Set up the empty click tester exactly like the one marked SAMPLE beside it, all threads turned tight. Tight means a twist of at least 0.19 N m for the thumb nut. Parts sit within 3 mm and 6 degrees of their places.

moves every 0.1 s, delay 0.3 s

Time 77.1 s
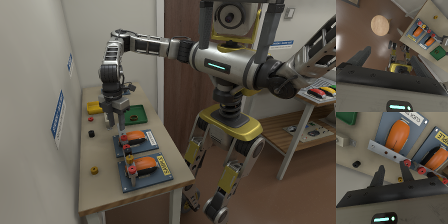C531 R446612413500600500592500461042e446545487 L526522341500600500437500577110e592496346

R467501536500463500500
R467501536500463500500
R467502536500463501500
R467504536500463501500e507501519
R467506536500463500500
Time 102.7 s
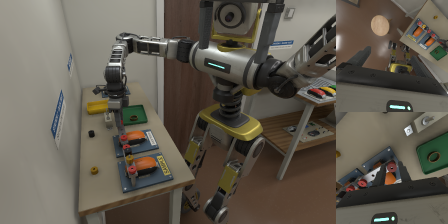C531 R448619427500600500476500597034e448550498 L526522341500600500437500577110e592496346

R500500500500465500500
R500500500500488500500
R500500500500498500500
hold
hold
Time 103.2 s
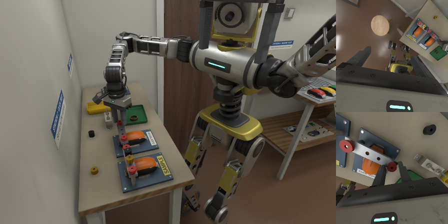C531 R448619427500600500411500545034e448550498 L526522341500600500437500577110e592495346

R500500500500509500476
R500500500500520500500
R500500500500537500500
R500500500500552500500
R500500500500558500500e500499499
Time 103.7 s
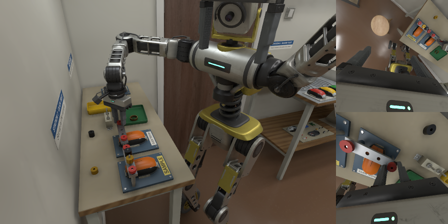C531 R448619427500600500418500557024e448550498 L526522341500600500437500577110e592495346

R500500500500559500500
R500500500500559500500
R500499501500560499500
R500499501500560499500e500499499
R500499501500560500500
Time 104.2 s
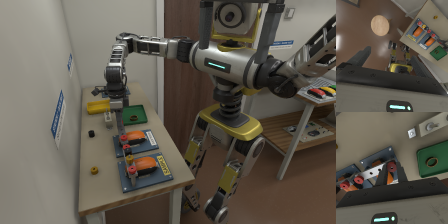C531 R448619427499600500507500600024e448550498 L526522341500600500437500577110e592496346

R500499501500559500500
R500499501500559500500e500500499
R500499501500560500500 Le499502501
R500499501500560500500e500499498
R500499501500560500500
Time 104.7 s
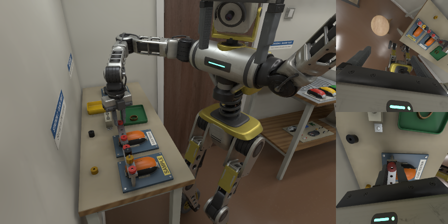C531 R448619427500600500593500538024e448550498 L526522341500600500437500577110e593495346

R500499501500559500500
R500499501500559499500e500499499 Le500501500
R500499501500560499500
R500499501500560500500
R500499501500559500500
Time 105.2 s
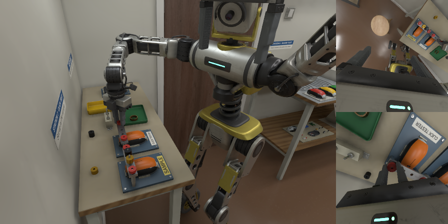C531 R448619427500600500575500434024e448550498 L526522341500600500437500577110e593495346

R500499501500559500500e500498500 Le500501500
R500499501500560500500
R500499501500560500500
R500499501500560500500
R500499501500560500500e500500499
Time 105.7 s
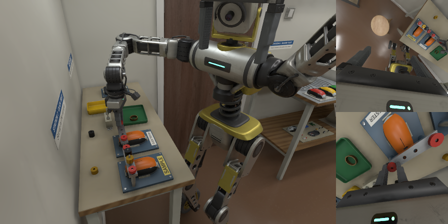C531 R448619427500600500473500404024e448551498 L526522341500600500437500577110e593495346

R500499501500555500500
R500499500500535499500
hold
R500499500500502500500
hold
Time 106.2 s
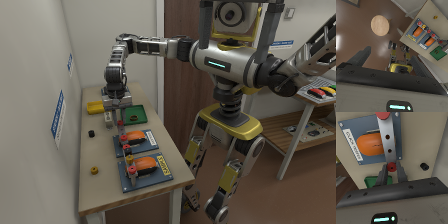C531 R448619427500600500406500467024e448551498 L526522341500600500437500577110e593495346

hold
hold
hold
R500498501
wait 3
R500498500500491500511
R500498500500480500500
R500498500500463500500e500496500 Le500501500
R500500500500449500500
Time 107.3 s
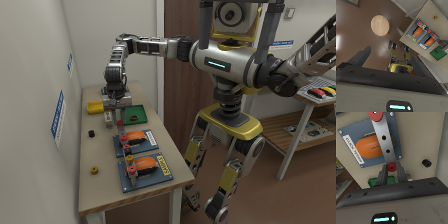C531 R448619427500600500405500467024e448551498 L526522341500600500437500577110e593495346

R500501500500442500500
R500501501500441500500
R500500501500441500500
R501500500500440500500e500498498
R500500499500440500500
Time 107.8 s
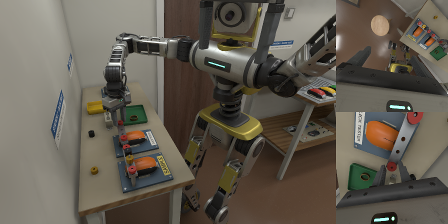C531 R448618427500600500451500413035e448551498 L526522341500600500437500577110e593495346

R500500500500440500500
R500500500500441500500
R500500500500441500500e500498498
R500500500500441500500
R500500500500440500500
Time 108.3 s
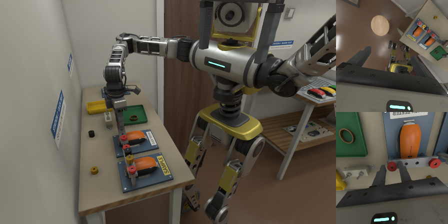C531 R448618427500600500565500424035e448551498 L526522341500600500437500577110e593495346

R500500500500440500500
R500500500500441500500e500498499
R500500500500441500500
R500499500499440500500
R500500500500440500500
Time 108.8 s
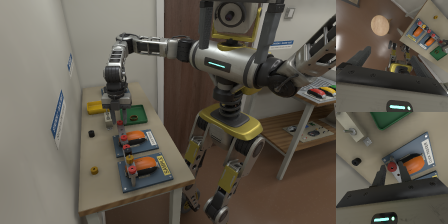C531 R448618427500600500597500525035e448550497 L526522341500600500437500577110e592495346

R500500500500441500500e500497499
R500500500500441500500
R500500500500441500500
R500500500500440500500
R500500500500440500500
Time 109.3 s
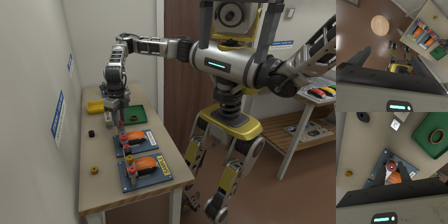C531 R448618427500600500521500598035e448550498 L526522341500600500437500577110e592496346

R500500500500441500500e500498499
R500500500500445500500
R500500500500465500500
R500500501500487500500
hold
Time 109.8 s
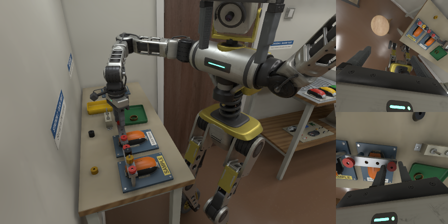C531 R448618427500600500422500562035e448550498 L526522341500600500437500577110e592495346

R500500500
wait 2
R500501500
hold
R500501500
hold
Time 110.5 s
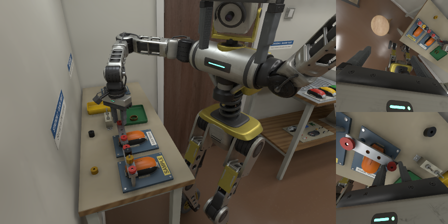C531 R448618427500600500411500545035e448550498 L526522341500600500437500577110e592495346

hold
hold
R500500500500509500476
R500500500500520500500
R500500500500537500500
R500500500500551500500e500498498
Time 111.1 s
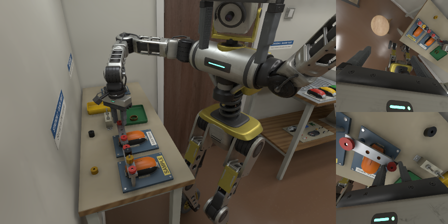C531 R448619427500600500413500549033e448550498 L526522341500600500437500577110e592495346

R500500500500558500500
R499500500500559500500
R499500500500560500500
R499500500500560500500e500498500
R499500500500560500500
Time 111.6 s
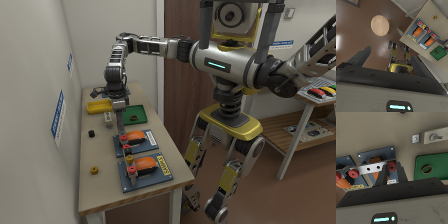C531 R448619427500600500485500599024e448550498 L526522341500600500437500577110e592496346

R499500500500557500500
R499500501500543500500
R499500501500528500500
R500499501500521500500
R500499501500520500500
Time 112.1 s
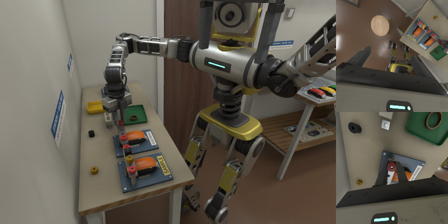C531 R448619426500600500576500565024e448551498 L526522341500600500437500577110e592495346

R500499501500520500500e500498498
R500499501500522500500
R500499501500536500500
R500499501501551500500
R500499501501558499500e500498499
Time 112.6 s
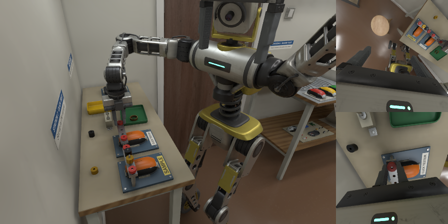C531 R448619426500600500595501530024e448550498 L526522341500600500437500577110e593495346

R500499501500557499500
R500499501500547500500
R500499501500537500500
R500499501500532500500
R500499501500530500500
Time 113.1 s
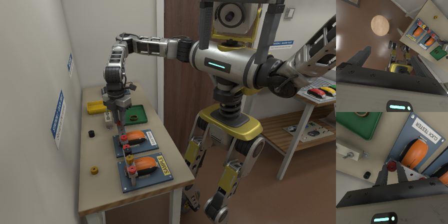C531 R448619426500600500579500439024e448551498 L526522341500600500437500577110e592496346

R500499501500530500500e500498499
R500500500500499500500
hold
hold
hold
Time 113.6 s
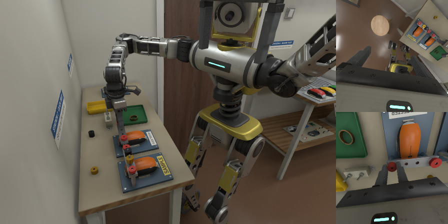C531 R448619427500600500550500413025e448551498 L526522341500600500437500577110e593495346

hold
R500500501500509500500
R501500501500519500500
R501500501500524500500
R501500501500523500500
R500500501500515500500
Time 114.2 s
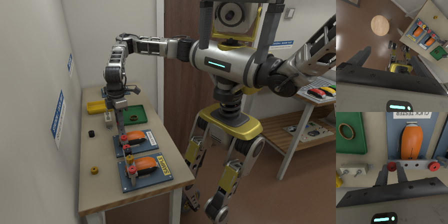C531 R448619427500600500548500412024e448551498 L526522341500600500437500577110e593495346

hold
hold
hold
R499500501500501500513
hold
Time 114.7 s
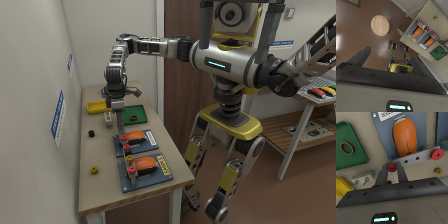C531 R448619427500600500524500403025e448551498 L526522341500600500437500577110e593495346

hold
hold
hold
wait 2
R500492499
R499485500500501500500
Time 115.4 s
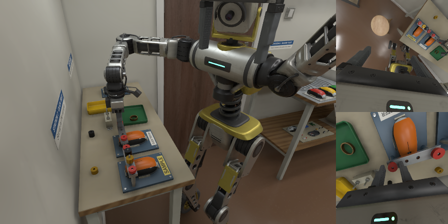C531 R448619427500600500523500403038e448551498 L526522341500600500437500577110e593495346

R495484506500506500500
R489487514500513499500
R480492525501519500500
R473496533501524500500
R470500536500526500500
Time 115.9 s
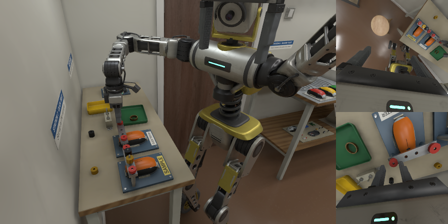C531 R446613430500600500514500401038e449550502 L526522341500600500437500577110e593495346

R471502536500526500500
R475505531500522500500
R480507524500518500500
R487509514501512500500
R494509507501507500500
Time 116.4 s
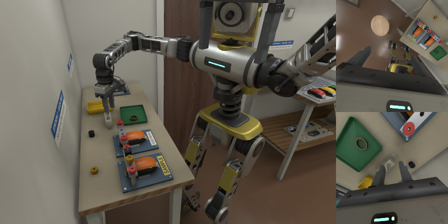C531 R431613448500600500469500405038e455551516 L526522341500600500437500577110e593495346

R498505502500504500500
hold
hold
hold
hold
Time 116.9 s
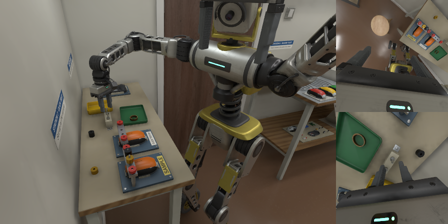C531 R427616452500600500456500410038e456552518 L526522341500600500437500577110e593495346

R500506499500499500494e500508500 Le497506503
R500513499e499509499
R500519499
R500521499
R501520500
R500516500
R500511500500499501500
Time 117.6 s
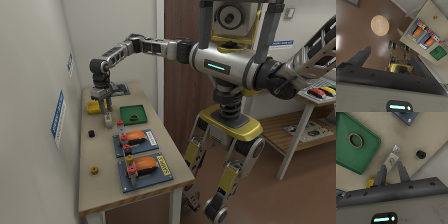C531 R427622451500600500457500410032e455555517 L526522341500600500437500577110e592496346

R500506500
R501502500500500500500
R500501500
hold
hold
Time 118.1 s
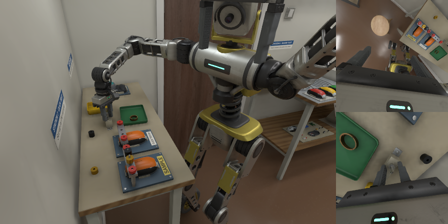C531 R428628451500600500458500409032e455556516 L526522341500600500437500577110e592496346

hold
R500499500500500500479
hold
R500500500
hold
hold
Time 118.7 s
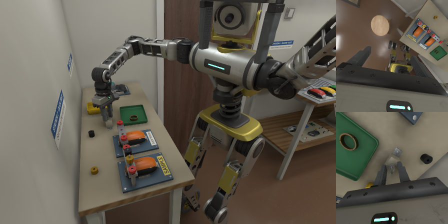C531 R428628451500600500458500409015e455556516 L526522341500600500437500577110e592496346

R500500500500500500495
R500500500500500500504
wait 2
R500494500
R500488500
R500481500
R501477500
R502471497
R506467491500501500500
